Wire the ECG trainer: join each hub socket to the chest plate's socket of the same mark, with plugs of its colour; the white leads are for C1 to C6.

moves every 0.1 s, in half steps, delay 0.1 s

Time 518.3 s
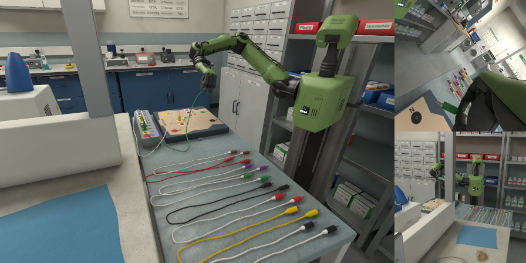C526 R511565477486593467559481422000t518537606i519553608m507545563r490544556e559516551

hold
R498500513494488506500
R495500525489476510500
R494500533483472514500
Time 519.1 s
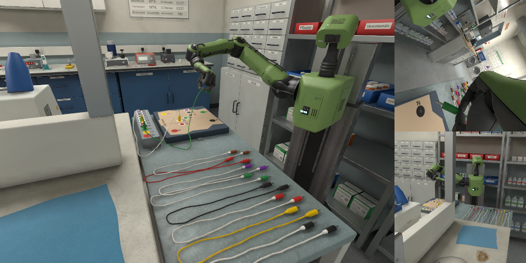C526 R510565484485586451578479441000t518537606i519553608m507545563r490544556e556522555

R495512529482474514500
R494514527480476515500
R494516527478478516500
R495520525478478516500
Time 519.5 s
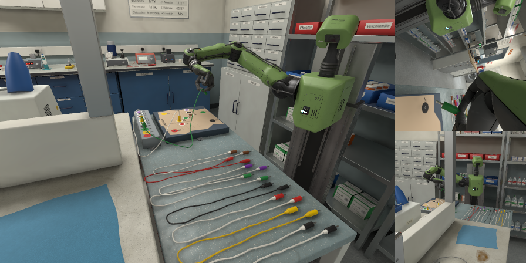C526 R509567489487576436589481459000t518537606i519553608m507545563r490544556e555528558

R498526520478478516500
R498530513478480518500
R499532509476482518500
R500534506481486513500
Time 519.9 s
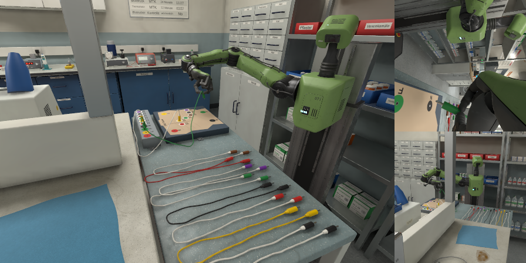C526 R508572493490562422596487477000t518537606i519553608m507545563r490544556e553535561

R499536504488490508500
R500524500493496504500
hold
hold
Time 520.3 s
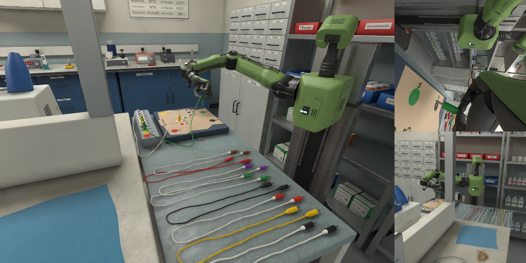C526 R508578494491553416599492485000t518537606i519553608m507545563r490544556e552540562

R500500500
R500502500
R500518500
R501532502499498498500
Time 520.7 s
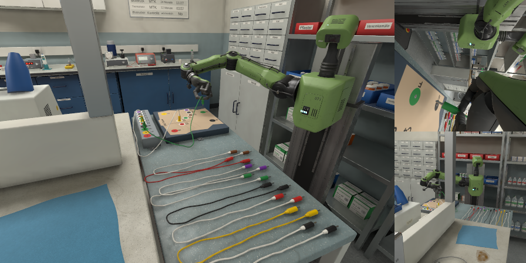C526 R508578494491553415599492485000t518537606i519553608m507545563r490544556e552540562

R501536502
R500528500
R500520500
R500516500
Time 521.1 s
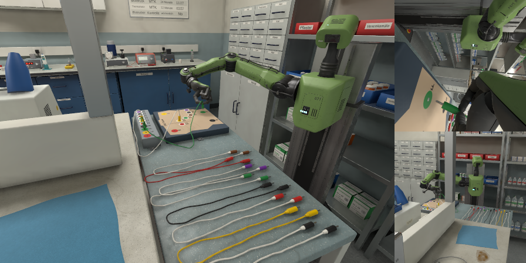C526 R508585494493552415599491486000t518537606i519553608m507545563r490544556e550542562

R500512500
R499510498
R499508498
R500506500
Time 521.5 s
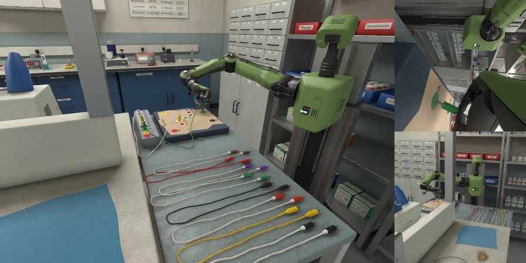C526 R508588494492552415599491486000t518537606i519553608m507545563r490544556e550543561

R500504500
Ri502493496
R501502502t502508496i502491495
R499500504500498500500t502510495i502490494
